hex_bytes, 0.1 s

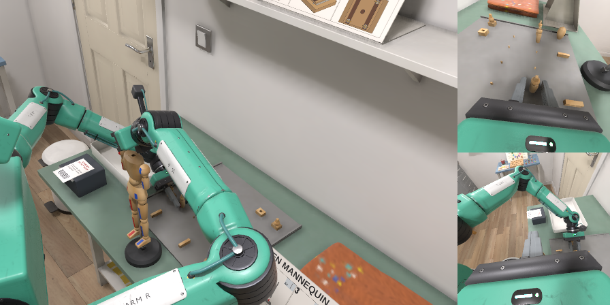R -236 616 875, -56 57 60, 73 0 68, 0. L -106 982 1040, 56 50 -66, -77 0 -64, 33. Base. Camera 1795, 3 60 80, 100 -5 0

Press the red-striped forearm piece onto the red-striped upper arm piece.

800800800800800800FFF7FE804806800800800B41800800800
